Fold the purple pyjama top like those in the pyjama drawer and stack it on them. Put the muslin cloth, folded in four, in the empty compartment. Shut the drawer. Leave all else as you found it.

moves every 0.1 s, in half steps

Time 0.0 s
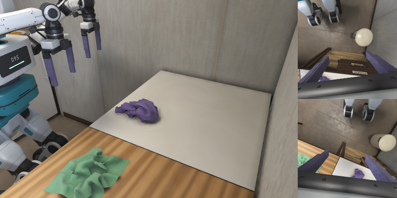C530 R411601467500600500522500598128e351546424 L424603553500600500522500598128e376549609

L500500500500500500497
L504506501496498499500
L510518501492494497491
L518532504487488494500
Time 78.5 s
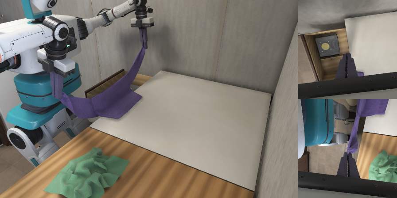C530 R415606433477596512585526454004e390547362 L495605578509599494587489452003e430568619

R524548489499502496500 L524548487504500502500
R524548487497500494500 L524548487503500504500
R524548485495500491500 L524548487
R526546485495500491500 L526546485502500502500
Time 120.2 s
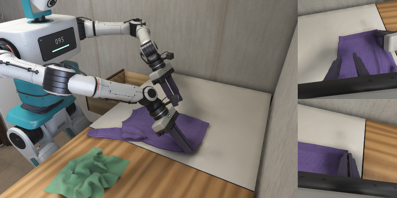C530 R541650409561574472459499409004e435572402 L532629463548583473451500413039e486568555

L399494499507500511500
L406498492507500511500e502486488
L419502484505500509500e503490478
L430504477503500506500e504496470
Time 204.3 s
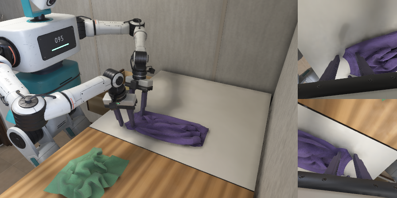C530 R478652452513597521403508523041e419587382 L487652475492597478583494445055e484570563

R506504497500500502500 L513506496
R506504497500500502493 L506506499500500500493
R506504497 L506506499
R507504495500500500493 L506506499500500500493
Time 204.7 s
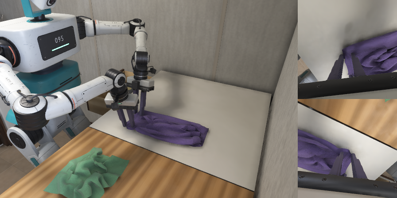C530 R479652452512597521403507523027e419587383 L489652474493597477583493445027e484570562

R507504495 L508508499
R505504495500502502494 L506508501502500502493
R507504495 L506508499
R507506495500500502494 L506508499502500502495
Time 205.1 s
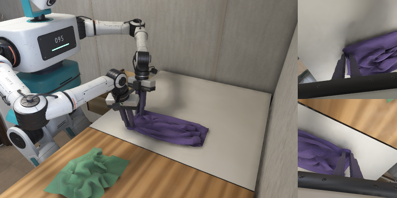C530 R481652451512597521403507524014e420587383 L490652473493597477583493445013e485570562

R507506495 L508508499
R506506497500500500495 L508508501
R507506495 L508508501
R505506495 L506508499
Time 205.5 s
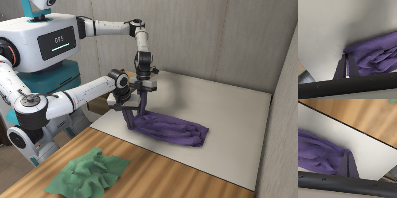C530 R482652450513597522403508523002e420587383 L492652473493597477583493445009e485570561

R504506497
L502508500
hold
hold
hold
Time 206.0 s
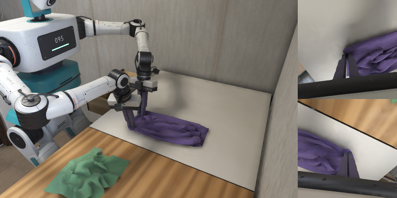C530 R483652450513597522403508523002e420587383 L492652473493597477583493445009e485570560

R492498503500496500500 L489502505500502500500
R481490508500492500500 L479494509500506500500
R468484512502490502500 L468486514500512502495
R460482515502488502500 L461482519500514502500
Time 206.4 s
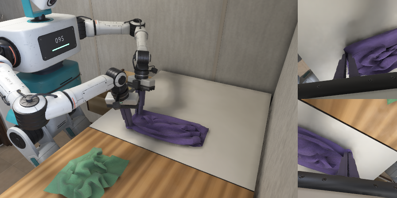C530 R479650452512597523402507519002e419586382 L488650474491597477580494441008e484570563

R455486518500488500500 L459486521500512500500
R455492518500490500500 L457490521500510500500
R455496518500492502500 L457494521500508502500e495488520
R455496518502492502500e493500493 L457496519500508502500
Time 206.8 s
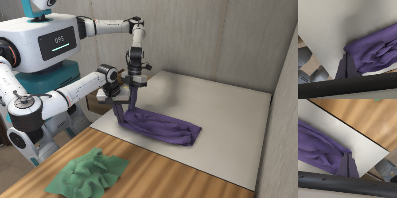C530 R469648456510597523401507511002e417587380 L479648479489597478576493435002e483568568

R455496518502492500500e493494493 L455498518500508502500
R455498520500492500500 L453498520500506502500
R455500520500494502500 L453500520500506502490
R457498521502494502500 L455498518500508502500
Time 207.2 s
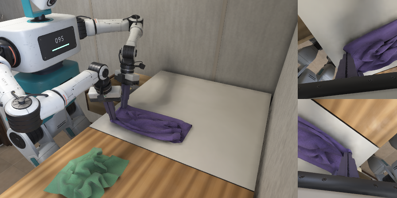C530 R459647460508597524400507506002e416586379 L469647483487597478572493431002e482567572

R464500516502494500500 L464500516
R472500511 L474500511500504500500
R485500506500498502500 L485500506
hold
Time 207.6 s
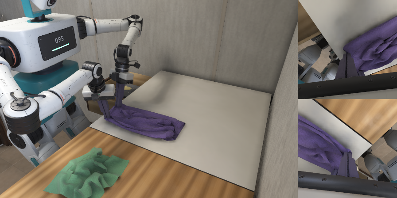C530 R453647462507597525400507503002e415587378 L463647486487597478570493429002e481567574

hold
hold
hold
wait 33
R504488501 L502490498
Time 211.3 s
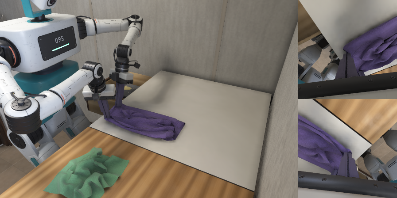C530 R453647462507597525400506503002e415587378 L463647486486597478570494429002e481567574

R506472499500502500500 L504476497
R513458494 L511460495502498500500
R517452490500502502500 L517450492
R521450491500502502500 L522448489502498500500
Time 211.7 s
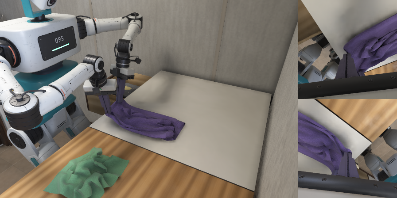C530 R456639461507597525400506504002e417583378 L465639484487597479571494430002e481563573

R523452491498502502500 L526450489502496500500
R526456489498504502500 L528456489502496502500
R528462487500504502500 L530462488502496502500
R534466484502506502500 L534466484502496502500
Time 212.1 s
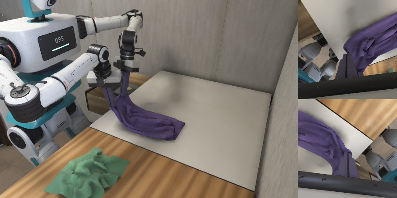C530 R461629459506597524400505507002e419577379 L471630482486597480573496432002e482559571

R539468483502506502500 L539466483502494502500
R543468481501506504500 L543468481501492504500
R545470480501508504500 L547470482501492504500
R549472478501508504500 L549474478502492502500
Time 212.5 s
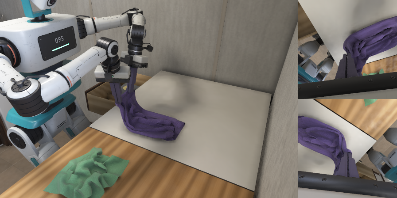C530 R471622455504597525401501512002e421574381 L480623478484597480576499435002e483557566

R549474478501508504500 L549476476502492502500
R551480478502508502500 L551480478501492504500
R551484478502508502500 L551484478501492504500
R551492476502508502500 L549492478502492502500
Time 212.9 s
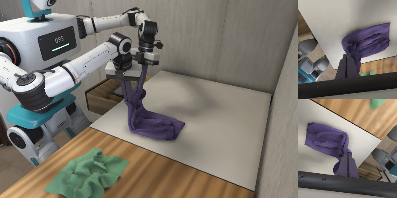C530 R482617450503596527402498517002e425571384 L491618473482596480580503440002e484556559

R549496478500508502500 L549498478500492502500
R551504478500508500500 L551504478500492500500
R551510478500510500500 L551510478500492498500
R551518476500510500500 L551518476500490498500
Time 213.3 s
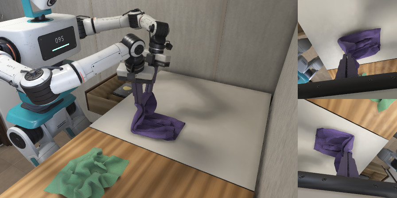C530 R493618445503596527403496524002e428570389 L502619469482596480583504445002e486557551

R553522477498508498500 L551522476500490500500
R551526478498508498500 L551526478500490500500
R547528480498510500500 L549528480500490498500
R545530482498510500500 L545530482501492496500
